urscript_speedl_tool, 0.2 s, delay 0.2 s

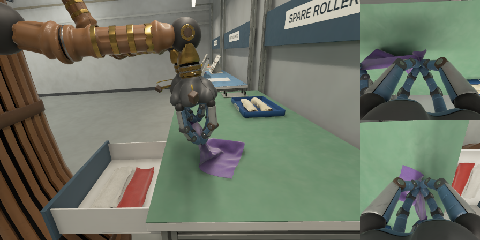R 42 242 494, 9 99 -6, -66 11 74, 3, tips 0 -11 177, 11 1 176, 1 12 177, -11 -2 176. L 46 242 679, 20 98 -2, -64 15 76, 6, tips 0 14 178, 11 -1 177, 0 -12 177, -10 1 176. Base. Camera 1186, -2 34 94, 100 7 0

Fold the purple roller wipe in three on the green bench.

speedl(in_tool([0.065, 0.072, 0.085, -0.08, 0.08, 0.00]), a=5) # right
rq_move(255) # right
set_thumb([0.000, 0.000, 0.000]) # right
set_index([0.000, 0.000, 0.000]) # right
set_middle([0.000, 0.000, 0.000]) # right
set_ring([0.000, 0.000, 0.000]) # right
speedl(in_tool([0.075, 0.075, 0.076, -0.12, 0.08, 0.01]), a=5) # left
rq_move(255) # left
set_thumb([0.000, 0.000, 0.000]) # left
set_index([0.000, 0.000, 0.000]) # left
set_middle([0.000, 0.000, 0.000]) # left
set_ring([0.000, 0.000, 0.000]) # left
set_base([0.000, 0.000, 0.00])
